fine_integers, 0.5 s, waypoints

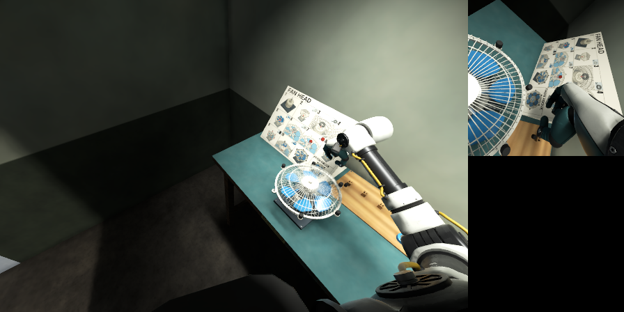R 451 -531 154, -16 -19 -97, 98 8 -18, 9, tips 18 30 106, 17 64 108, 7 43 74, -10 40 66, -21 39 59. Base. Head -15 46. Camera 70 -27 708, 67 -18 -72, -26 -97 0
45082,-53073,15415,20851,23073,-3864,891,1770,3006,10602,1748,6444,10810,666,4350,7396,-974,4026,6600,-2099,3942,5947,0,0,0,-2621,8019

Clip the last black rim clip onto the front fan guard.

41101,-62128,7173,18233,24093,-2275,875,1768,3001,10602,1727,6421,10806,665,4357,7414,-981,3997,6616,-2162,3939,5967,-8,14,4,-2608,8020
